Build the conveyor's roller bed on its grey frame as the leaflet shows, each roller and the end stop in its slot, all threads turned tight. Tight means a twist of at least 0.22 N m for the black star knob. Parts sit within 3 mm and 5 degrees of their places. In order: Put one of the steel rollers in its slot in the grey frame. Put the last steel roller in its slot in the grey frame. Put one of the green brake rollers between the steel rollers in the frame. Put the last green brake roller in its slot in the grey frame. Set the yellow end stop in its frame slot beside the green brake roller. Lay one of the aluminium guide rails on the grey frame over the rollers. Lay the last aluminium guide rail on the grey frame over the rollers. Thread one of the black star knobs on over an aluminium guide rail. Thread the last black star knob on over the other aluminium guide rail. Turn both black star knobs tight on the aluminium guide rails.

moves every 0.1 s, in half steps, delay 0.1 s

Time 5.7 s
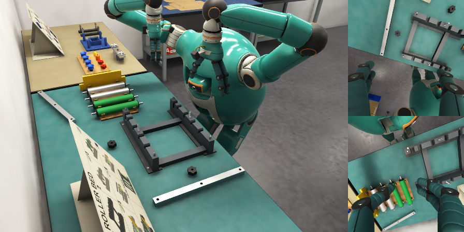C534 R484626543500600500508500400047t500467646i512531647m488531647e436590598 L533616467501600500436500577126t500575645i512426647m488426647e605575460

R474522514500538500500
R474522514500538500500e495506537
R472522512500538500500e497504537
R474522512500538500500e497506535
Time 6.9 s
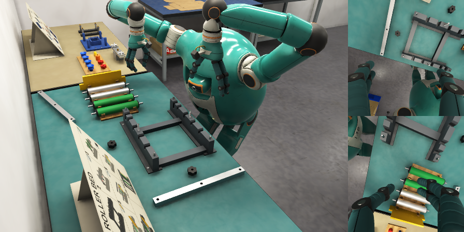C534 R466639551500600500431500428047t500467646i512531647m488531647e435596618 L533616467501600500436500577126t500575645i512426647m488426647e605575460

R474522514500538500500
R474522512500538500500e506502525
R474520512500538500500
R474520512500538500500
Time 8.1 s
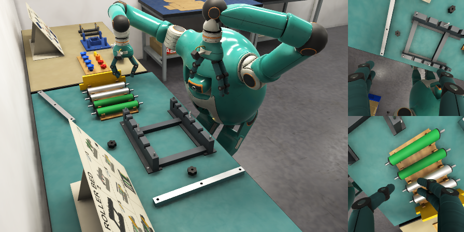C534 R448654560500600500401500511047t500467646i512531647m488531647e438602635 L533616467501600500436500577126t500575645i512426647m488426647e605575460

R474522512500538500500
R474522514500538500500
R474522514500538500500
R474520512500538500500
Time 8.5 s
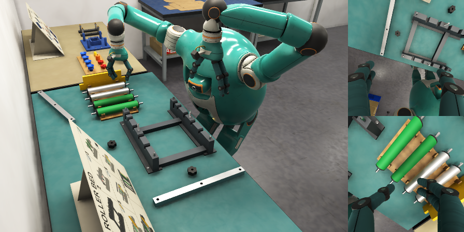C534 R442660563500600500408500539047t500467646i512531647m488531647e439604638 L533616467501600500436500577126t500575645i512426647m488426647e605575460

R474520512500538502500
R474522512500538502500
R474522512500538500500e506498511
R474522514500538500500
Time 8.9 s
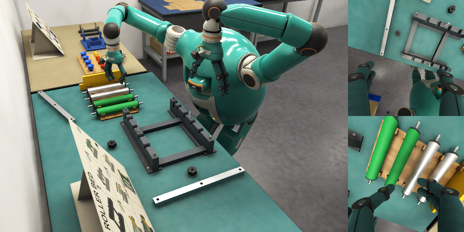C534 R436664565500600500423500564047t500467646i512531647m488531647e440605641 L533616467501600500436500577126t500575645i512426647m488426647e605575460

R474522514500538500500
R474522512500536500500
R475520510500534502500
R477518511500530502500
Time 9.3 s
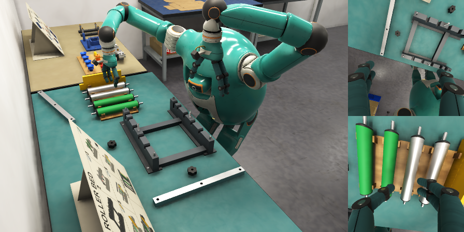C534 R430669568500600500445500583047t500467646i512531647m488531647e440606642 L533616467501600500436501577126t500575645i512426647m488426647e605575460

R483512509500522500500
R491506505500514500500
R496504503500506500500
hold
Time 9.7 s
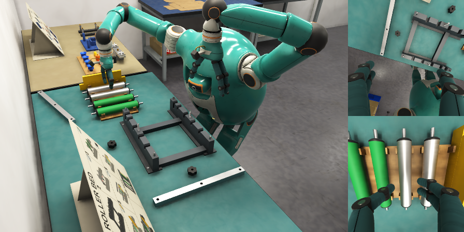C534 R427671570500600500458500591047t500467646i512531647m488531647e441606643 L533616467501600500436500577126t500575645i512426647m488426647e605575460

hold
hold
hold
R502510498
R501522496
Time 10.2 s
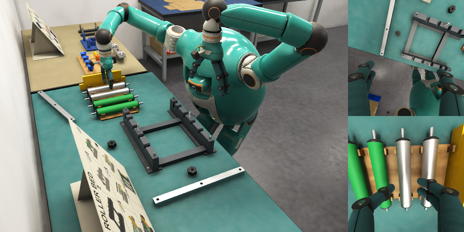C534 R427672569500600500458500591047t500467646i512531647m488531647e441606643 L533616467501600500436500577126t500575645i512426647m488426647e605575460

R501538494
R501548494
R501548496
R500540498
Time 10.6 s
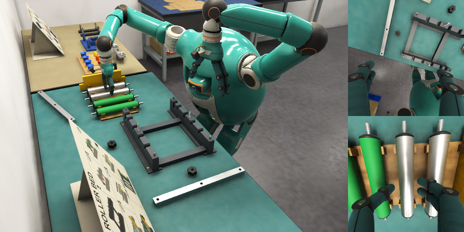C534 R427682568500600500458500591047t500467646i512531647m488531647e439609641 L533616467501600500436501577126t500575645i512426647m488426647e605575460

R500528500
R500516500
R500508500
hold
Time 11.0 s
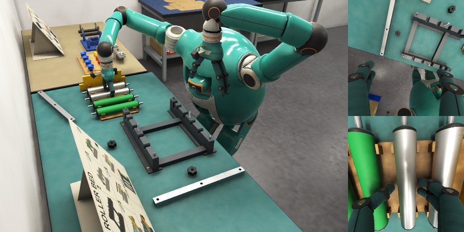C534 R427686568500600500458500591047t500467646i512531647m488531647e438610640 L533616467501600500436501577126t500575645i512426647m488426647e605575460

hold
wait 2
Rt500505500i500495500m500495500 L504504497t500492500i500509500m500509500
L509508493t500488500i500512500m500512500
Rt500505500i500495500m500495500 L516514483t500489500i500511500m500511500
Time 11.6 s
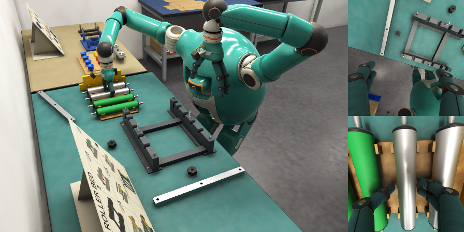C534 R427686568500600500458500591041t500471646i512528647m488528647e438610640 L534617466501600500436500577118t500568646i512434647m488434647e606576460

Rt500506500i500495500m500495500 L523520478t500491499i500511499m500511499
Rt500506500i500499500m500495500 L526524474t500493500i500511500m500511500
Rt500506500i500501500m500501500 L528526472t500494500i500511500m500511500
Rt500506498i500495499m500495499 L530528471t500494500i500512500m500512500
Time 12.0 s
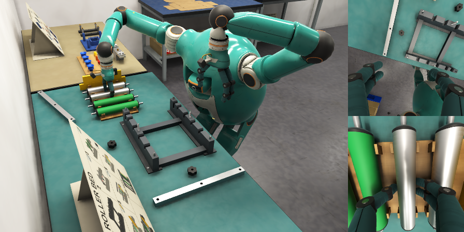C534 R427686568500600500458500591035t500475646i512527647m488526647e438610640 L539622461501600500436500577095t500558646i512447647m488447647e611582456

Rt500517493i500484495m500485495 L532528471t500493500i500512500m500512500
Rt500527487i500475491m500475491 L532528471t500493500i500512500m500512500
Rt500530485i500474490m500474490 L530526469t500492500i500512500m500512500
Ri500474491m500474491 L530526471t500491500i500512500m500512500
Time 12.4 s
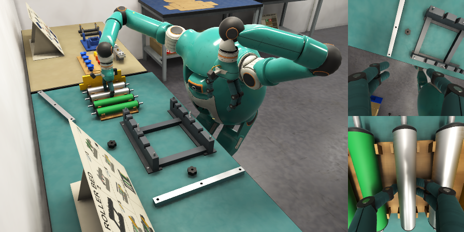C534 R427686568500600500458500591031t500477645i512526646m488525646e438610640 L546628454501600500436500577073t500550646i512460647m488460647e618591452

R500496500 L530528471t500491500i500505500m500505500
R500488500 L530528471t500491500i500505500m500505500
R502476498 L532528471t500490500
R509460491 L532526471t500498500
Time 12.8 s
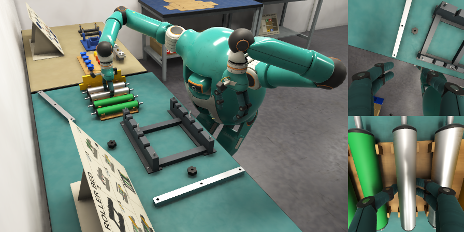C534 R427684568500600500458500591031t500477645i512525646m488525646e438609641 L553634448501600500436500577055t500539646i512468647m488468647e623601449

R517446479500502500500 L530526469t500488498i500511498m500511498
R532442459e491480469 L530528469t500495500i500501500m500501500
R546448443500500500500 L530528471
R556452431 L532528471
